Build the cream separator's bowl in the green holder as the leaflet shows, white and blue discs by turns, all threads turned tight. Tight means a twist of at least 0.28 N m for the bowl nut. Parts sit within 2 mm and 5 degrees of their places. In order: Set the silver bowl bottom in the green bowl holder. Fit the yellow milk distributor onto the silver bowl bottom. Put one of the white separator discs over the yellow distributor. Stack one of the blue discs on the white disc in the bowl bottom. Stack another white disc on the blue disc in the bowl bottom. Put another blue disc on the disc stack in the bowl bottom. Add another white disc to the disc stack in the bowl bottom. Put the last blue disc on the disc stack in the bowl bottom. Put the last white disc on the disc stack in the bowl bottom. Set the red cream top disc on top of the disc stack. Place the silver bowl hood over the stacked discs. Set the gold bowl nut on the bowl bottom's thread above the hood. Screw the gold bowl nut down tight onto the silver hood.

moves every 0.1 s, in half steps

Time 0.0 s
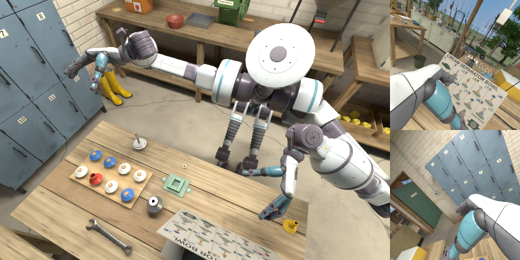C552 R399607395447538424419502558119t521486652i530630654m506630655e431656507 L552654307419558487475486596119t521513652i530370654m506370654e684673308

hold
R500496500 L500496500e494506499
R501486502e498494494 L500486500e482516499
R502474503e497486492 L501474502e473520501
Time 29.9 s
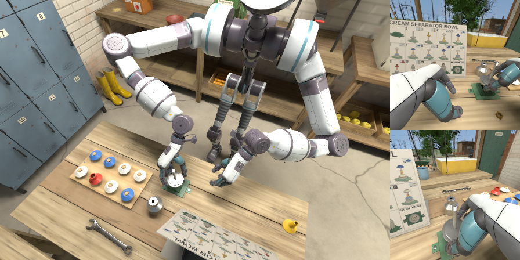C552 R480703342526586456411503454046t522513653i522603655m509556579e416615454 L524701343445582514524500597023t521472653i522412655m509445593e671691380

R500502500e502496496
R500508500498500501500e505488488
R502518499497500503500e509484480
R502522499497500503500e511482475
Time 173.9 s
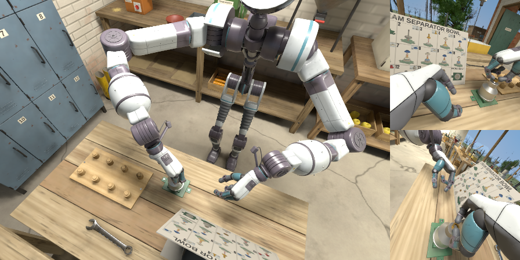C552 R482692339500600501563501422003t524542632i526577635m509554589e415611456 L530697330436571530543500590019t521470653i522415655m509446593e682680378

R500500500498556501500i501493497m500500496e498446510
R500500500498556501500m500500496
R500500500498556501500m500500496e501474502
R501502502500558500500t500508497i501493497m500500496
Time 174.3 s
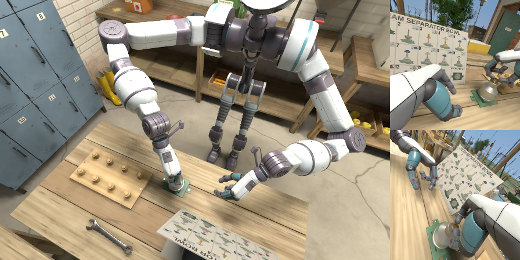C552 R482691340500600501529500404003t524542632i526577635m509554584e415603458 L530697330436571530543500590019t521470653i522415655m509446593e682680377

R500502500500558500500
R500502500500564503500t501508497m500500496e506512482
R500502500500574503500
R502502499500584503500e519514453
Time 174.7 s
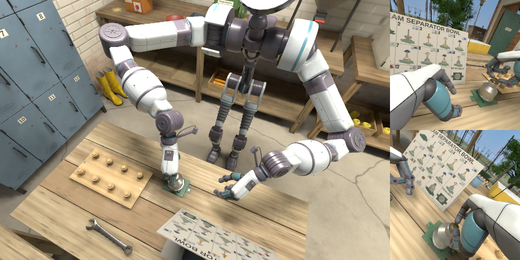C552 R482691340501600501482501402003t524542633i526577635m509554580e416605455 L529697330436571530543500590019t521470653i522415655m509446593e682680377

R502504499500596503500m500502499
R503504500500608503500e544512409
R503504500500616503500
R504504499503618503500e564518390
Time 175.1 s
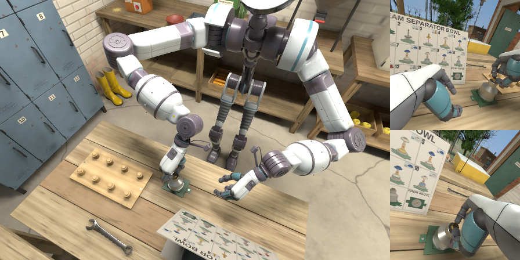C552 R483691340502600499420500440004t524542633i526577635m509556579e423608440 L530697330436571530543500590019t521470653i522415655m509446593e682680378

R504504499505618503500
R506506498505618503500e577502395
R506506498505606503500e575466406
R505502496504590505500e568440425
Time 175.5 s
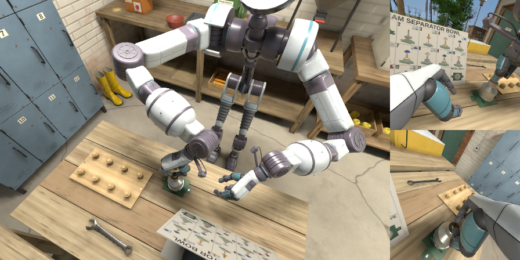C552 R483692340501600499401501513004t524542632i526577635m509556579e436608422 L529697330436571530543500590019t521470653i522415655m509446593e682680377

R504504499504566502500e555452444
R502502499503546500500e539460465
R500504500504526499500
hold
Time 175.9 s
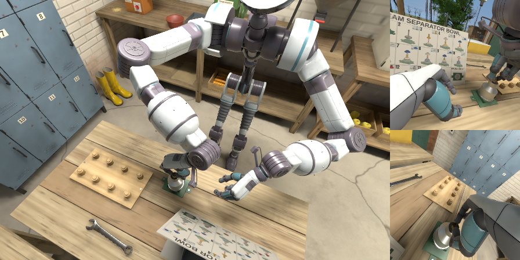C552 R484692340500600499409500540003t524543632i526577635m509556579e444600414 L530697330436571530543500590019t521470653i522415655m509446593e682680378

Ri502491496
hold
hold
Rt500504499i500495498e506490495
Rt500501500i500499500e507478496
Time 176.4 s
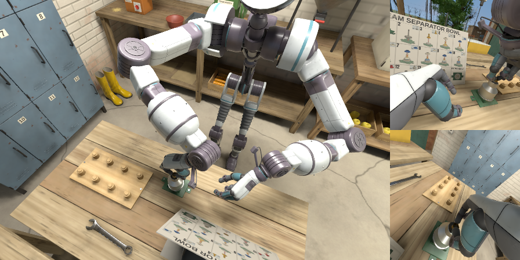C552 R484692340500600500409500541004t524543632i526577635m509556579e444599414 L530697330436571530543500590019t521470653i522415655m509446593e682680378

R502502499500498500500t500499500i500501500
R502502499500494500500i500501500e507478496
R500504500502484499500t500498500i500502500e501480502
R500500500502470499500t500498500
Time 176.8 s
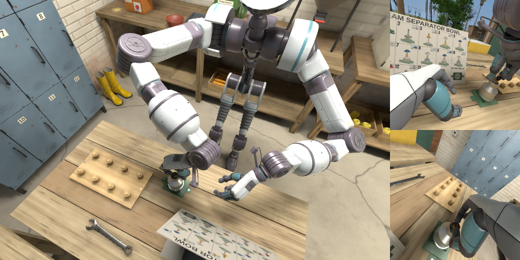C552 R483692340500600500406500534006t524541632i526579636m509556579e445595413 L529698329436571530543500590019t521470653i522415655m509446593e682680378

R498498501502448499500t500495501i499505500
R497500503500428500500t500494500m500499506
R496500501499410498500t500494500i499503499m500500507
R496500501499396498500t500497500m500500507
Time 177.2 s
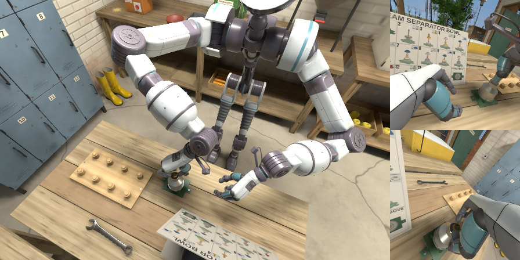C552 R483692340500600501402500482014t524535632i526583635m509555585e439592420 L530697330436571530543500590019t521470653i522415655m509446593e682680377

R496498501499388498500t500498501i500499500m500500507e437478586
R496498501499386498500m500499506
R496496498497386497500m500499505e438486598
R496506501500388497500
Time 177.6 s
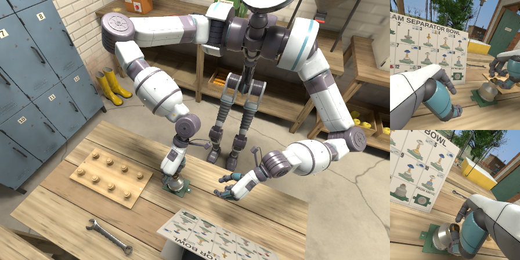C552 R483692340499600501444501417014t524534633i526582635m509554592e427588437 L530698330436571530543500590019t521470653i522415655m509446593e682679378

R496500498497396497500e454492585
R497494497497406497500
R499498498499420496500e485478541
R500500497499438496500
